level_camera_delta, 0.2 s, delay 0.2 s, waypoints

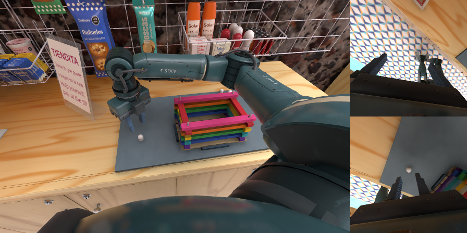R -127 373 332, 0 100 0, 65 0 76, 36. L -566 134 12, 0 100 0, 83 0 56, 110. Base. Head -34 46. Camera 471, 0 71 70, 100 0 0

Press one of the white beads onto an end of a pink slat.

R501533501500499500498 L500500500 B500500500
